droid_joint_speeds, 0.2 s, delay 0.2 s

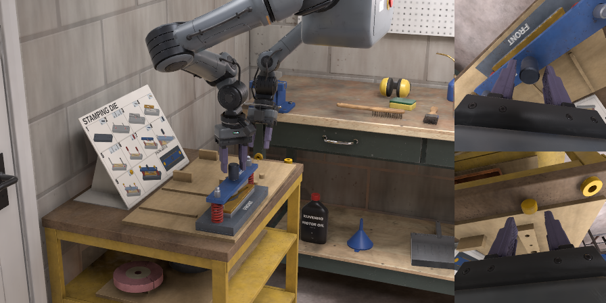R joints 42 59 -86 76 -43 8 10, 374 -371 899, -1 37 -93, -100 -3 0, 46. L joints 67 21 -112 109 -68 -30 128, 287 74 991, 0 0 -100, 74 67 0, 44. Torso joints 671. Base. Camera -415 1792 1710, 36 -87 -34, -92 -38 -1

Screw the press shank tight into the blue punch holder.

[0.00, 0.00, 0.00, 0.00, 0.00, 0.00, 0.00, 0.52, 0.00, 0.01, 0.00, 0.00, 0.00, 0.00, 0.00, 0.98, 0.000, 0.000, 0.000, 0.00]
